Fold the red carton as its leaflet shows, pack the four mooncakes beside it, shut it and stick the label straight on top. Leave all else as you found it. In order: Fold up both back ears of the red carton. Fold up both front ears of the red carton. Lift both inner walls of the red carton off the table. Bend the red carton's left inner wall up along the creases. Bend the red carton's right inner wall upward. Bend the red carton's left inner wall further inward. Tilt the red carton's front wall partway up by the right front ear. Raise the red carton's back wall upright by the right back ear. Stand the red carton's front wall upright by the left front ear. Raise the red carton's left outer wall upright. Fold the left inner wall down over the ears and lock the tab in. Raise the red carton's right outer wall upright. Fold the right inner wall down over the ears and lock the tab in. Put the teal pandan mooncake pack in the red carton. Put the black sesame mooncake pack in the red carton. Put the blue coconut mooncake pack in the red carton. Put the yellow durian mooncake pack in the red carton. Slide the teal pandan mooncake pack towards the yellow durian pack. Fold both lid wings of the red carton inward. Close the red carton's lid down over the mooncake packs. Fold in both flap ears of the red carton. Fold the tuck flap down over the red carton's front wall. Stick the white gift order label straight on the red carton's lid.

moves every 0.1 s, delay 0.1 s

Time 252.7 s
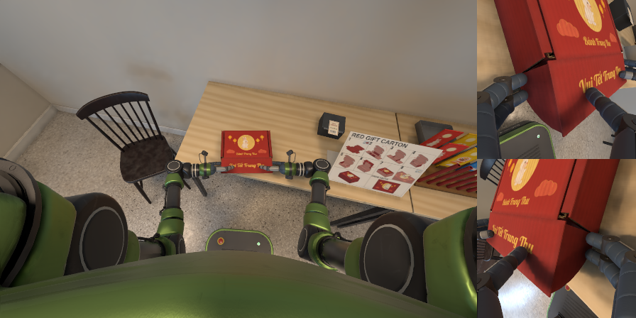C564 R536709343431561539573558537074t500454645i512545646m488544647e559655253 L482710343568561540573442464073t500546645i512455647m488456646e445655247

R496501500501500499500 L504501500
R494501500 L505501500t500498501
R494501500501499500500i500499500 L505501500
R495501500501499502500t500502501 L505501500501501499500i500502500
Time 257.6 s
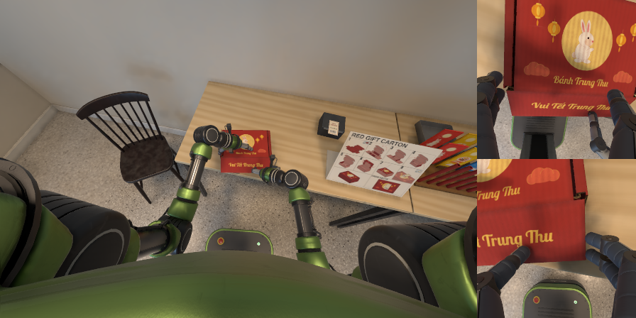C564 R530708339494582556600508498071t500457646i512544647m488545647e556653222 L497692358511597522599488501126t500575645i512426646m488426646e448655260

R484498492501518494500t500497500m500499500 L533508534483501509500
R485498493501516495500 L528510529486501507500
R487499495501511497500t500497500 L519513519491501505500
R489499497501506498500 L509516509495501502500
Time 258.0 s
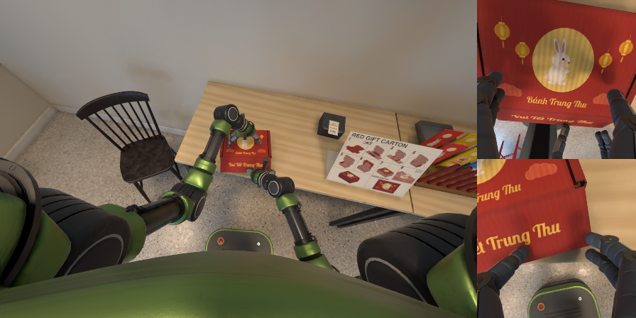C564 R525708336511582556598501478071t500456646i512544647m488544647e561652219 L507695368501600503600499501126t500575645i512426646m488426646e458648284

R491500499t500497500 L502518502
R493500500 L500517500
R495501500 L499512499
hold
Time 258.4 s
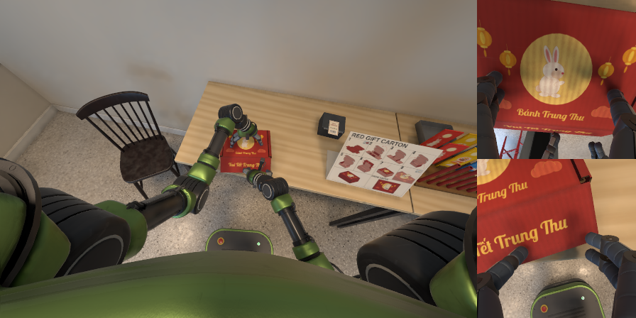C564 R522708335514582556597501475073t500454646i512544647m488544647e564653220 L509701370500600500600500500126t500575645i512425646m488425646e460645290

Lm500501501
R500501500
hold
Li500502501
Rt500499500 Lm500502501
R499502501
R497506504499501499500
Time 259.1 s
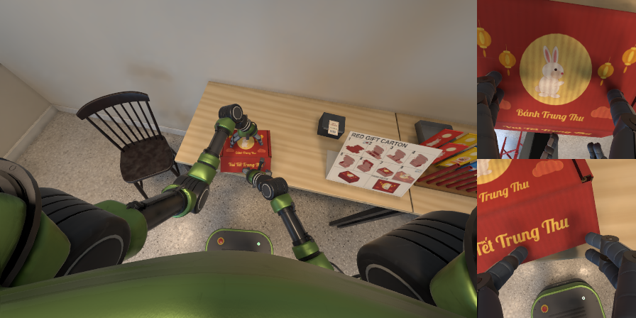C564 R522708336514582556597501475073t500454646i512544647m488544647e563653221 L509701371500600500600500500126t500575645i512425646m488425646e460645290

R495510508499502499500t500499500
R496513511 Li500502501m500502501
R497514512500502500500 Lt500499501i500503502
R498514513 Lm500503502
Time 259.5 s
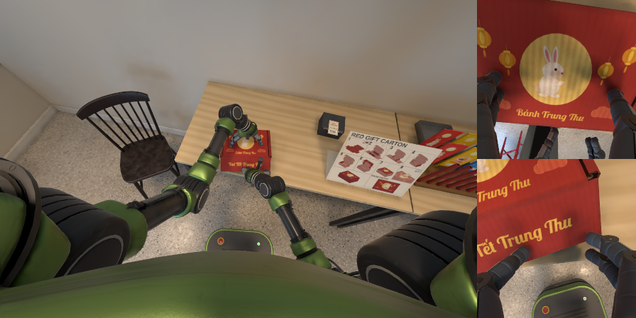C564 R521710338515582556596500474069t500458645i512544647m488544647e563653224 L509701371500600500600500500126t500575645i512425646m488425646e460645291

R499514514t500494500
R500513516 Lm500503501
R500512516t500492501
R500509516 Li500503501
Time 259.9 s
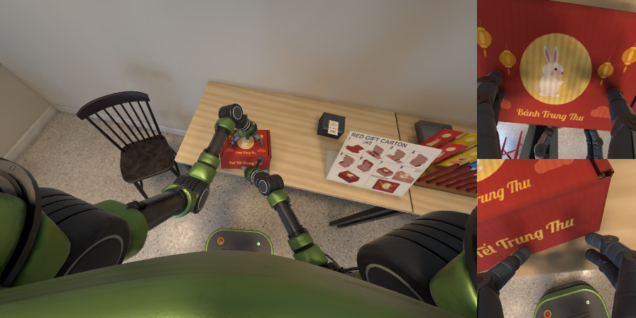C564 R521714342514582556596501473069t500458645i512544647m488544647e561654227 L509701371500600501600500500126t500575646i512426647m488426647e460645291

R500507515t500492501
R500505515 Lt500499500m500503501
R500504513
R500502513t500494500
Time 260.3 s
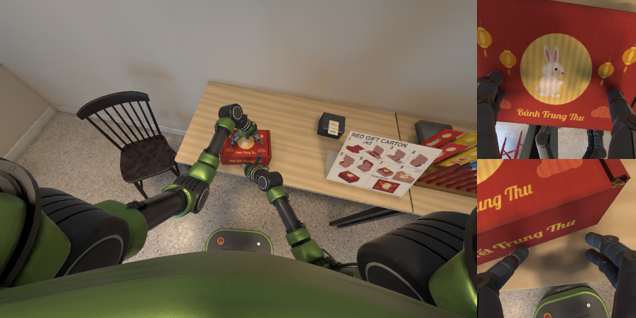C564 R521716346515582556596501473072t500455646i512544647m488544647e559655231 L509701371500600501600500500126t500575646i512426647m488426647e460645291

R500501511
Li500503500
R500500506
hold
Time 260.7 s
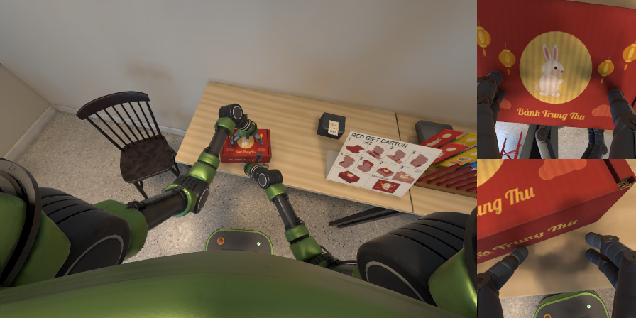C564 R521716348514582555597501474072t500455646i512544647m488544647e558655233 L509701371500600501600500500126t500576645i512426646m488426646e460645290

hold
R502492496t500503500i500494500m500494500 L499497496t500493501i500509501m500508501
R506484487501501498500t500511500i500488500m500488500 L499489496t500487500i500514500m500513500
R514478484500500496500m500488500 L499481497i500513500
R523478485499497492500t500512500i500488500m500488500 L500476498t500489500i500512500m500511500
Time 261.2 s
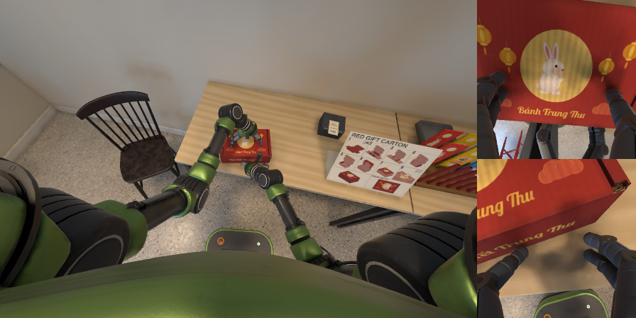C564 R521714346515582555596500474066t500457646i512540647m488540647e559655230 L509700370500600500600500500120t500570646i512433647m488432647e460645289

R535479496499494487500t500512500i500488500m500488500 L500481498t500489500i500512500m500511500
R544481505498492483500t500502500i500498500m500499500 Lt500488500i500513500m500512500
R550483512498491480500t500507499i500495499m500495499 Lt500489500i500512500m500511500
R552484515498491479500t500505500i500496500m500496500 Lt500489500i500512500m500511500
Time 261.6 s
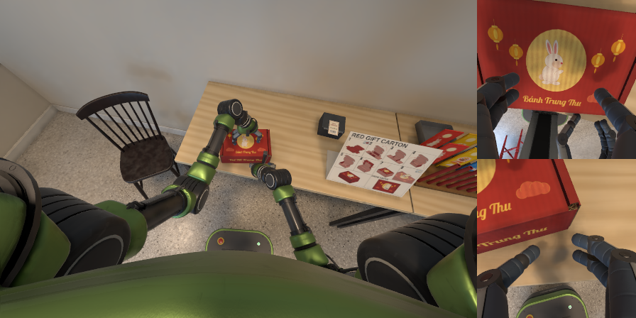C564 R532707344522580556597488479039t500471646i512527647m488527647e559654226 L509694370500600500600500500091t500556646i512448646m488446647e460645290

R552484515498490479500t500507499i500494499m500494499 Lt500489500i500512500m500512500
R552485515498490479500t500502500i500497500m500498500 Lt500489500i500512500m500511500
R550486515498490479500t500504499i500497499m500498499 Lt500489500i500512500m500512500
R550486517498490478500t500508498i500494499m500494499 Lt500488500i500512500m500512500
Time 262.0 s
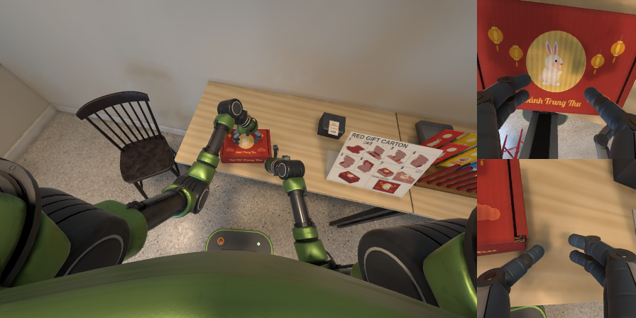C564 R550702349534575557593464491030t500476645i512523646m488524646e556655229 L509694370500600500600500500065t500543646i512462646m488459647e460645289

R549488518498490478500t500502500i500499500m500499500 Lt500488500i500512500m500512500
R549488520498490478500t500498501i500502501m500501501 Lt500488500i500512500m500512500
R548490520497491479500 Lt500487500i500512500m500513500
R548489520497491479500 Lt500488500i500505500m500512500
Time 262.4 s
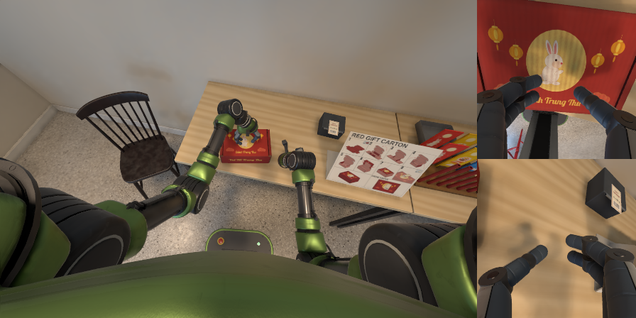C564 R567697356545566561581442503025t500479645i512521646m488521646e555655236 L509694370500600500600500500038t500529646i512475647m488472647e460645289

R548489520498491479500i500501500 Lt500494500i500505500m500506500
R548490519498490479500t500499500 Lt500498499i500501500m500502499
R548489519498490479500 Lt500493497i500507498m500505498
R548489519498490479500 Lt500499500i500501500m500501500
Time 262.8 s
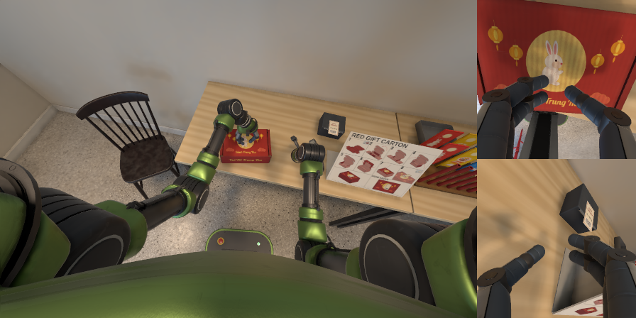C564 R584694363552555565563424514030t500476645i512523647m488523646e555655243 L509694370500600500600500500020t500519646i512482647m488482647e460645289

R548489520498490479500 Lt500495499i500503499m500504499
R548489520498490479500 Lt500493498i500504499m500506499
R548490520498490479500 Lt500501501i500499501m500500501
R545490518498491480500 Lm500498501
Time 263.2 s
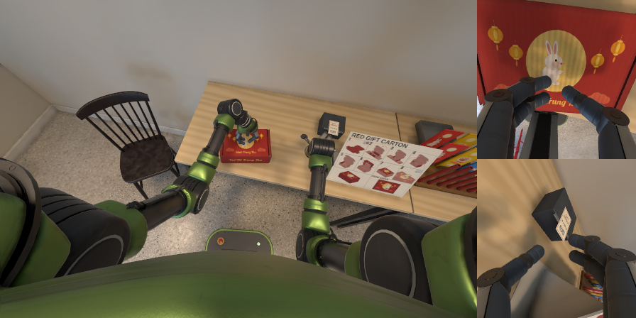C564 R601690370556544570541411522030t500476645i512523647m488523646e557655251 L509694370500600500600500500011t500514644i512486646m488486646e460645289

R532492512499494486500 Lt500505502i500497501
R516495505499497492500
hold
hold
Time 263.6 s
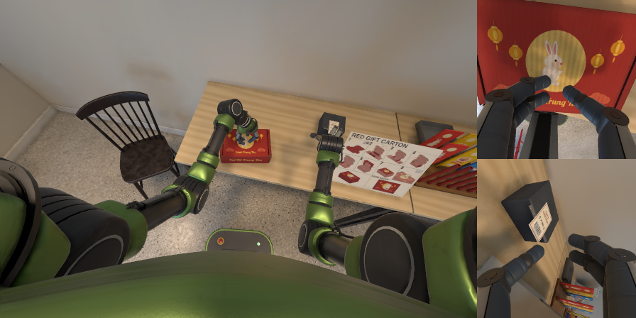C564 R614687375557534574522406527030t500476645i512523647m488523646e559654256 L509694370500600500600500500015t500517646i512484647m488484647e460645289

hold
L499499499
hold
hold
R498499500 L498498499
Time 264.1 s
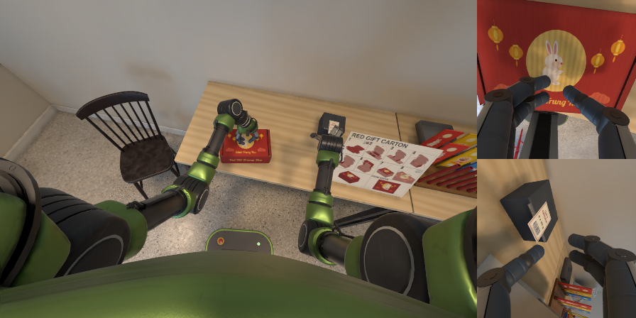C564 R614687375558534574521406527030t500476645i512523647m488523646e559654256 L509694370500600500600500500016t500517646i512484646m488484647e460645289

hold
hold
hold
hold
R502512502504500497500
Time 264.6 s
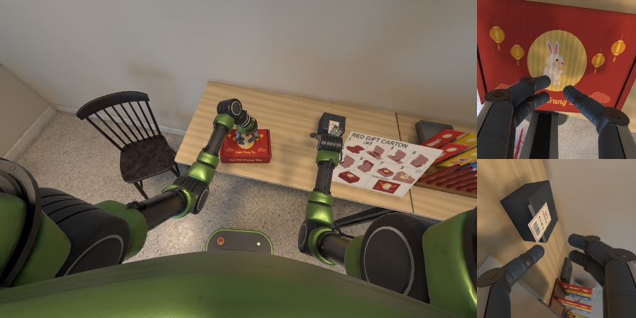C564 R614687375558534574521406527030t500476645i512523647m488523646e559654256 L509693370500600500600500500016t500517646i512484646m488484647e460645289

R504524504508500495500
R505535506510499492500
R505536507511499492500
R506532508509499493500
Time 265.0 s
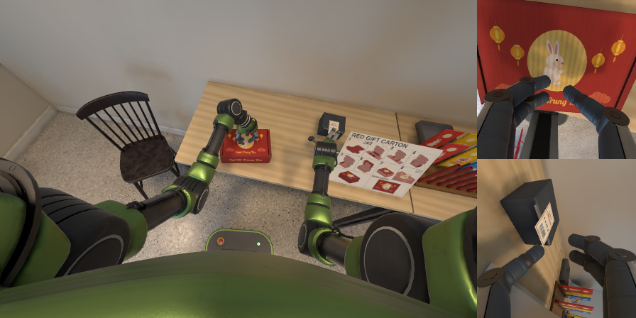C564 R615695377559524577515403519030t500476645i512523647m488523646e559654256 L509693370500600500600500500016t500517646i512484646m488484647e460645289

R506525509508500495500
R508515511
R509507512502500498500
R510503513
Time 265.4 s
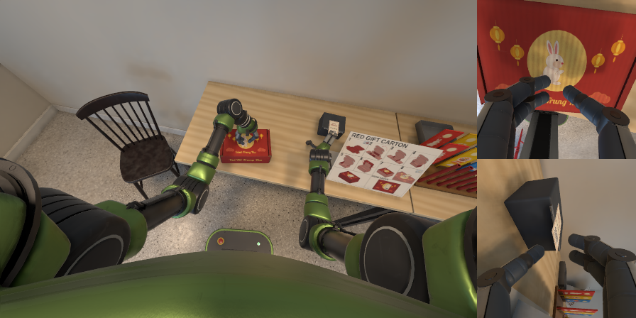C564 R618704381560514579509401511030t500476645i512523647m488523646e560654259 L509693370500600500600500500016t500517646i512484646m488484647e460645289

R510501513
R510501513
R509501512
R506501508
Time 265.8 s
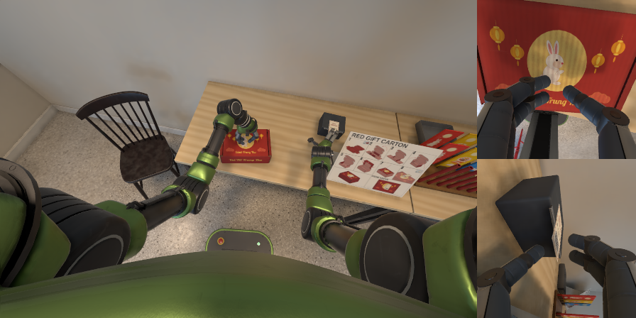C564 R621705386560514579508401511030t500476645i512523647m488523646e563652265 L509693370500600500600500500016t500517646i512484646m488484647e460645289

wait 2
R500498499
hold
Rt500504500i500496500m500496500
Rt500505500i500495500m500495500
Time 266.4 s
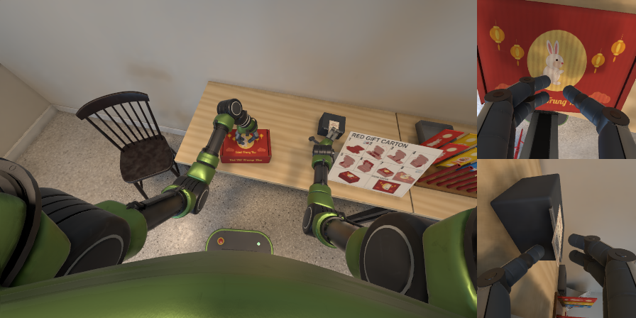C564 R623705387560514579508401511030t500476645i512523647m488523646e564651268 L509693370500600500600500500016t500517646i512484646m488484647e460645289

Ri500495500
Rt500505500i500495500m500495500
Rt500505500i500495500m500495500
Rt500505500i500495500m500495500
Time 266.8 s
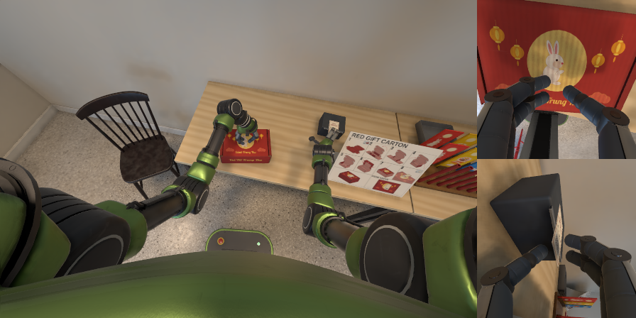C564 R623705387560514579508401511020t500481645i512518647m488518647e564651268 L509693370500600500600500500016t500517646i512484646m488484647e460645289

Rt500505500i500495500m500495500
Rt500505500i500495500m500495500
Rt500505500i500495500m500495500
Rt500505500i500495500m500495500
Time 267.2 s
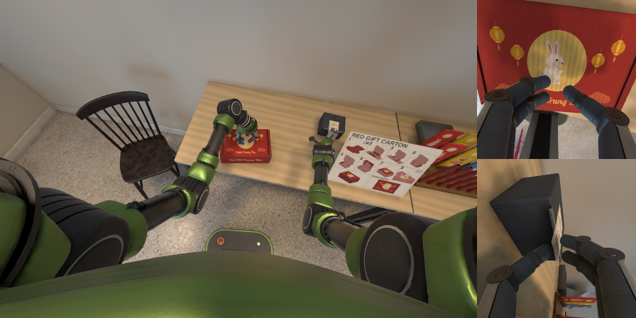C564 R623705387560514579508401511009t500487645i512512647m488513647e564651268 L509693370500600500600500500016t500517646i512484646m488484647e460645289

Rt500505500i500495500m500495500
Rt500505500i500495500m500495500
Rt500501499i500498499m500499499
Rt500502498i500498498m500498498
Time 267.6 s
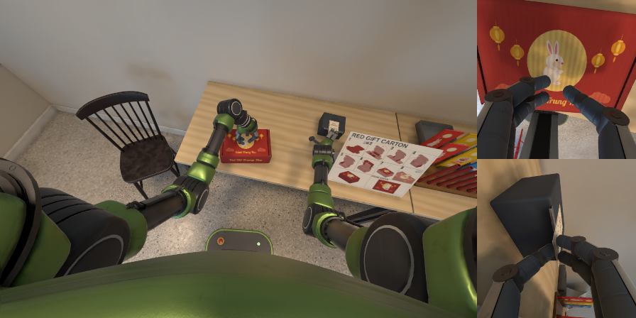C564 R623705387560514579508401511000t500492646i512508647m488508647e564651268 L509693370500600500600500500016t500517646i512484646m488484647e460645289

hold
Rt500505499i500496499m500497499
Rm500497500
hold
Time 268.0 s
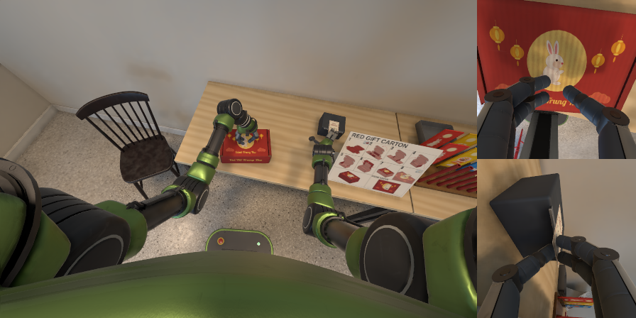C564 R623705387560514579508401511000t500492645i512508646m488508646e564651268 L509693370500600500600500500016t500517646i512484646m488484647e460645289

Rt500503499m500496499
hold
R498498498 L499498500500500499500
R492493490 L494490505502500492500
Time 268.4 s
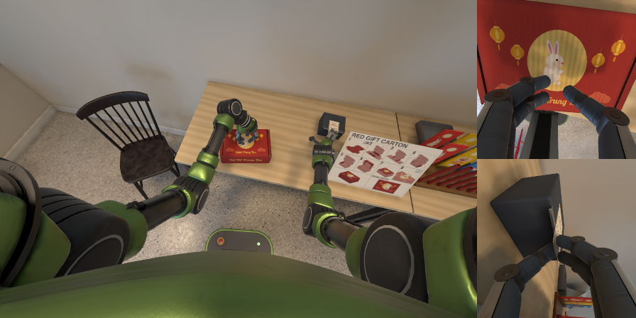C564 R623705387560514579508401511000t500493646i512507647m488507647e564651268 L509693370500600500600500500016t500517646i512484646m488484647e460645289

R485487481 L488480511504499484500
R479483472 L482472515505499478500
R475479470 L480469517505499476500
R473480474 L480470517505499476500
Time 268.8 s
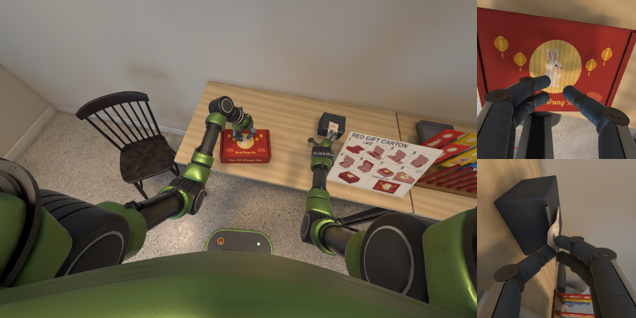C564 R619702382560514579509401512000t500492646i512506647m488506646e561653261 L506688372514599503599485501016t500517646i512484646m488484647e456646288

R468483479499499499500 L483473517504499477500
R458487485498497499500 L488481513503500484500
R449488490496495499500 L494489507502500491500
R442489494496494499500
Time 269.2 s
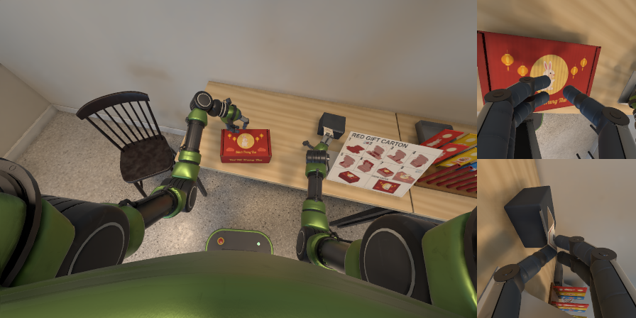C564 R609696375559515579508401513000t500492646i512506647m488506646e557655250 L501679379540591508592460500016t500517646i512484646m488484647e451646290

R439489495495494498500
R437490496495494498500
R437490496495494498500 L500500498
R437490497495494498500
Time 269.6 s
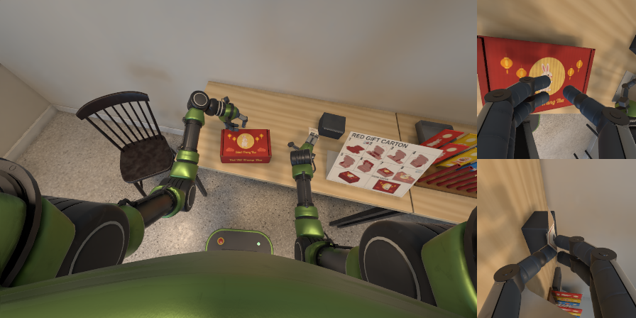C564 R588693373554519582505402519000t500492646i512506647m488506646e555655245 L501678380542590509591458500016t500517646i512484646m488484647e450646289

R437491496495494498500
R437490497495493499500t500504498i500498499m500499500
R437490497495493499500
R437490497495494499500
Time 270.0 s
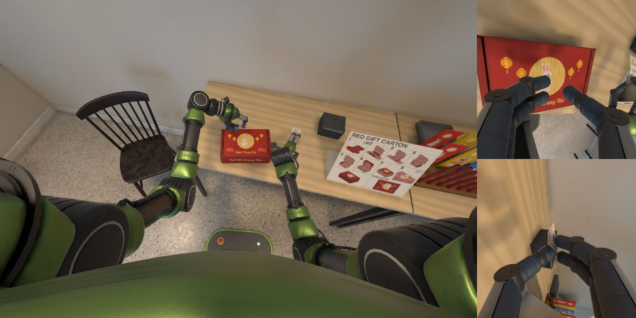C564 R566690372549523584502403525000t500493646i512506647m488506646e554655245 L501678380542590509591458500016t500517646i512484646m488484647e450646289

R436491497495494498500
R437491497495494498500
R437492497495494499500
R437492497495495499500
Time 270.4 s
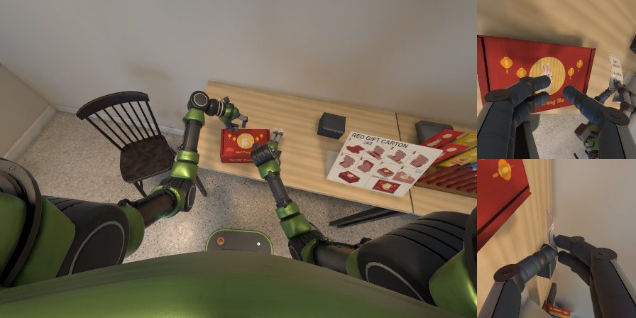C564 R544687372543527586498405531000t500493645i512506647m488507647e552655249 L501678380542590509591458500016t500517646i512484646m488484647e450646289

R437493496495495499500
R436492497495495499500
R440492497496494499500
R458494498497496499500
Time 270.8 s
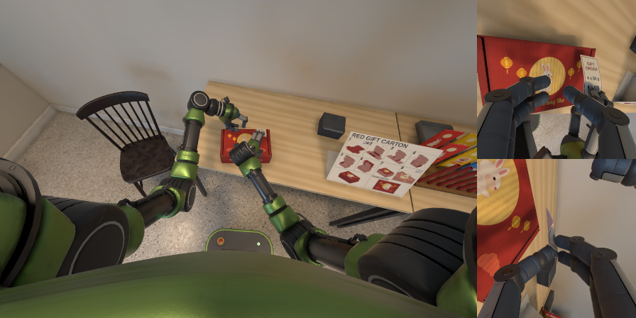C564 R522684371538532587494407536000t500493645i512506647m488507647e546654256 L501678380542590509591458500016t500517646i512484646m488484647e450646289

R479497498
hold
hold
hold
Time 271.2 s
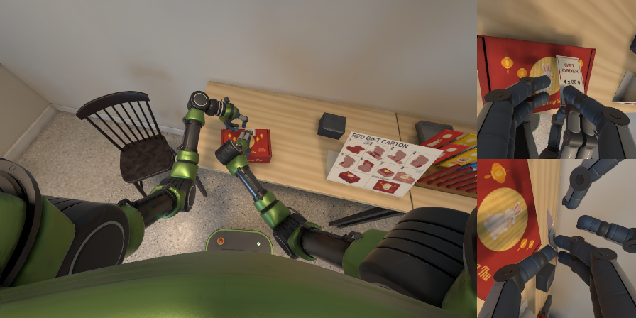C564 R512683370536534587492408539000t500493645i512506647m488507647e542653259 L501678379542590509591458500016t500517646i512484646m488484647e451646289

hold
hold
R501500499 L501500499
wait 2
R501499499m500497499
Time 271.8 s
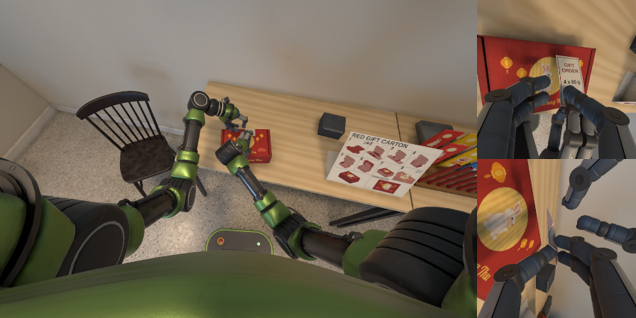C564 R512683371536534587492408539000t500493645i512506647m488507647e542653259 L501678379542590509591458500016t500517646i512484646m488484647e450646289

hold
hold
R501506497500499501500 L505502500497502497500
R501513495500498501500 L510505502495503494500
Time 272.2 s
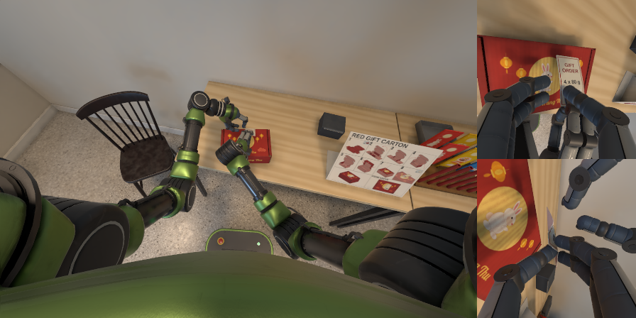C564 R512683371536534587492408539000t500493645i512506647m488506647e542653259 L501678379542590509591458500016t500517646i512484646m488484647e450646289

R501519494 L512508503494504492500
R501519495501498500500 L511510503495503492500
R501517496 L507511501
R501514497 L504512500498501497500
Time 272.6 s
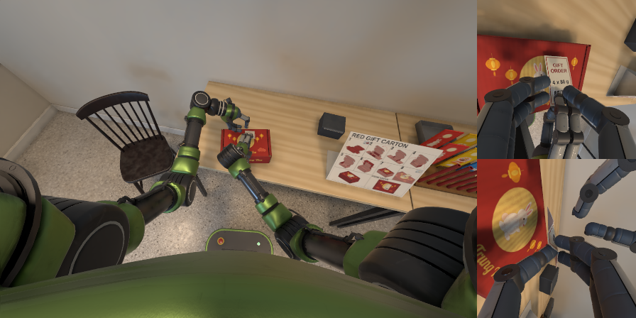C564 R512689369534534588492408538000t500493645i512506647m488506647e543653257 L505681380549587502587451499016t500517646i512484646m488484647e451644293

R500513495 L501515499
R500512494 L501518499
R500509494 L500514499
hold
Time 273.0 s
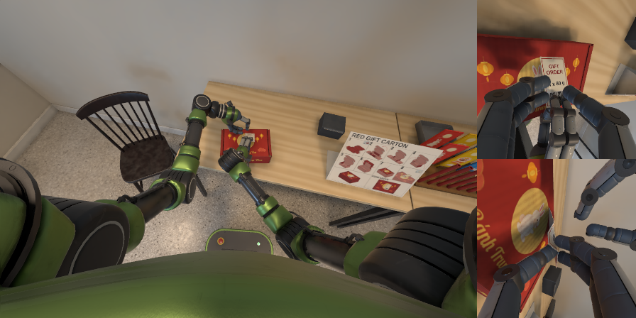C564 R512694368533533588492408538000t500493645i512506647m488506647e544653256 L505686381552586500586448500016t500517646i512484646m488484647e451643295

hold
hold
L511503500
R500499498 L522507501500500499500
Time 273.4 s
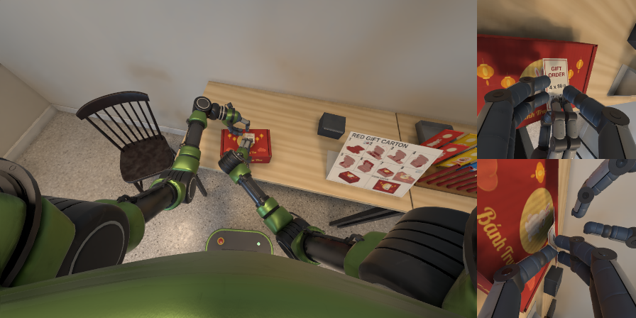C564 R512695367533533588492408538000t500493645i512506647m488506647e544654256 L505688381552586500586448500016t500517646i512484646m488484647e451643295

R500499497 L529511502
L528512502
L520512501501500499500
L511513500
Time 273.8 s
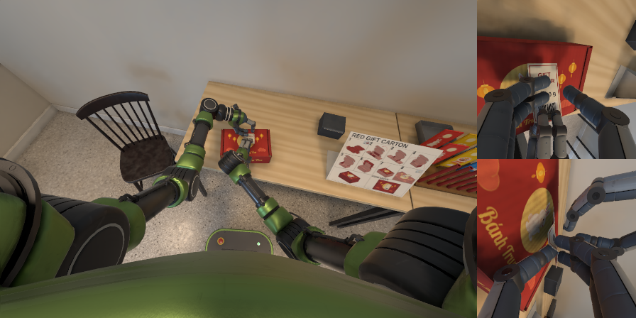C564 R512695367533533588492408538000t500493645i512506647m488506647e544654256 L513691381552585499585448500016t500517646i512484646m488484647e454641297

L504513500
L501513499
hold
R500500499 L500504499
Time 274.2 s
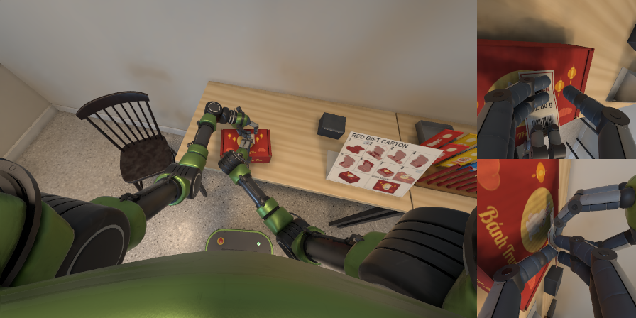C564 R512695367533533588492408538000t500493645i512506647m488506647e544654255 L516696382553585500585447499016t500517646i512484646m488484647e455640299

hold
hold
hold
R501499499500499501500
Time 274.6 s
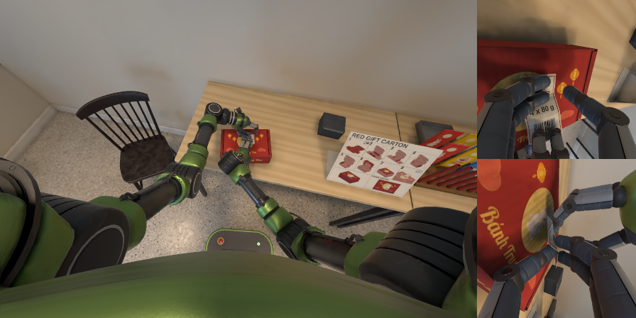C564 R512695367533533588492408538000t500493645i512506647m488506647e544654255 L516697382553585500585447499016t500517646i512484646m488484647e455640299

R501499499500498500500
R502499499500497500500
R502499498500497500500 L500500498
L500502498
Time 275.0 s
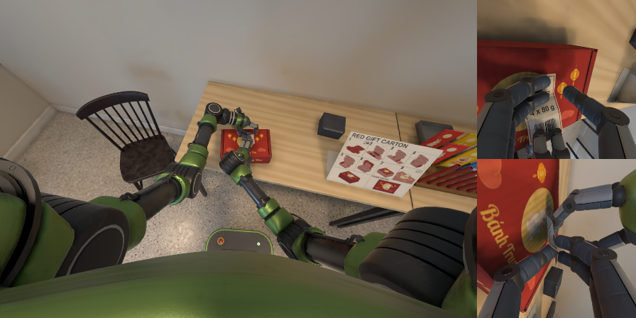C564 R512695367531533589491408538000t500493645i512506647m488506647e545654255 L516697382553585500585447499016t500517646i512484646m488484647e455640299

R501499499 L500505499
R501499500500499500500 L500506499
L500507499
L500505499
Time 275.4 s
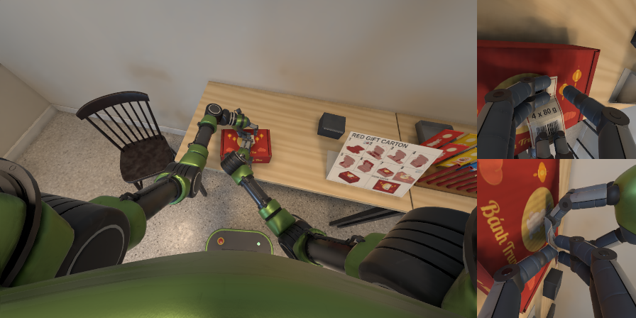C564 R512695367529534589491408538000t500493645i512506647m488506647e545654254 L516698382553585500585447499014t500517646i512485646m488485646e455640299

R500500499 Li500498501
R500500499 Lm500496502
Li500496502m500495502
Li500495502m500494502
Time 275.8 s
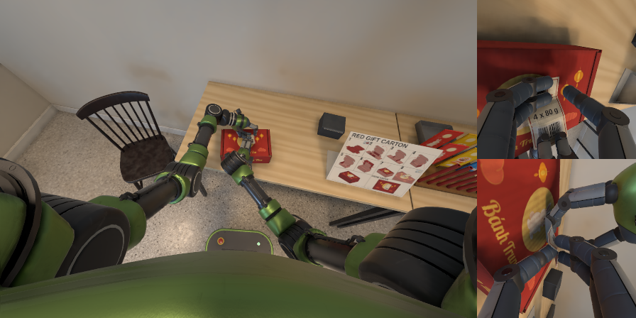C564 R513695367529534590490408538000t500493645i512506647m488506647e546654254 L516699382553585500585447499012t500517646i512487645m488488645e455640300

Rt500503499i500499500m500498499 Li500494503
R500498500t500501500m500499500 Lm500493503
R500497501t500499500i500501500m500501500 Li500493503m500492503
R500496502t500498500i500502500m500502500 Li500493503
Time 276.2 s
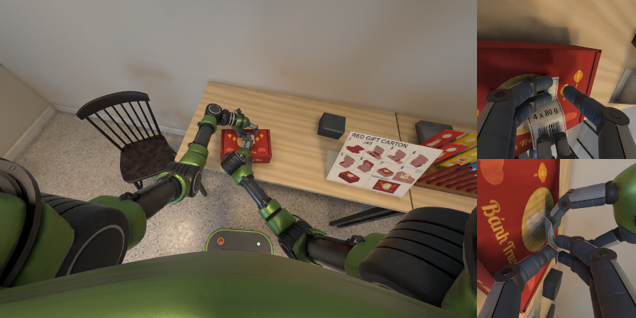C564 R512695367529534590490408538000t500492646i512506647m488507647e546654255 L516699382553585500585447499013t500517646i512487646m488487646e455640300

R500495502t500496500i500504500m500504500 Li500492503m500492503
R501495502t500495500i500505500m500505500 Lm500491503
R500495501t500491500i500508500m500508500 Li500491503
R498496493t500491500 Lm500490503
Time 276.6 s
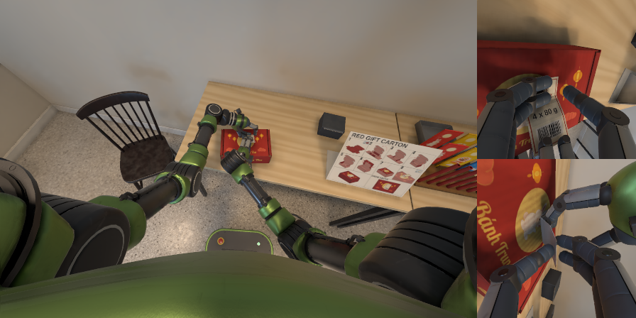C564 R512693368529534590490408538005t500488646i512510647m488511647e545654255 L516699382553585500585447499013t500517646i512486646m488486646e455640300

R496497484t500492500
R498498479498498501500t500495500 Li500490503
R502497479496495502500t500501498 Lm500489503
R511497483493489504500t500503498
